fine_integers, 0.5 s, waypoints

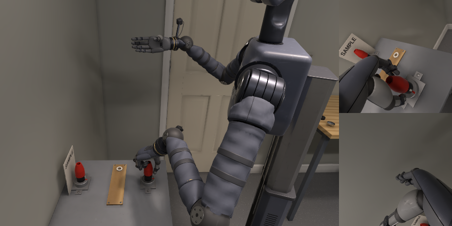R 542 -177 517, 27 95 17, 95 -23 -20, 96, tips 15 -12 123, 21 106 124, 4 106 125, -13 107 122, -28 104 102. L 399 128 79, 0 -1 -100, -99 15 0, 45, tips 15 -17 124, 24 -77 126, 6 -77 126, -10 -40 66, -22 -39 60. Base. Camera 144 831 741, 22 -85 -47, -96 -28 6
54203,-17680,51654,-13176,-8062,-13426,9600,1493,-1205,12306,2112,10566,12424,394,10633,12532,-1255,10669,12163,-2815,10436,10223,39863,12815,7926,20392,-23816,28,4507,1536,-1674,12424,2397,-7660,12578,647,-7701,12561,-1012,-4046,6570,-2166,-3886,5969,0,0,0

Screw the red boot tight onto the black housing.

54196,-17717,51669,-13170,-8061,-13434,9600,1492,-1200,12307,2112,10562,12425,393,10631,12533,-1256,10666,12164,-2815,10434,10224,39629,12700,7942,29656,-10332,-15,4501,1548,-1682,12426,2399,-7653,12580,646,-7705,12557,-1018,-4042,6571,-2058,-3884,5965,-15,1,1
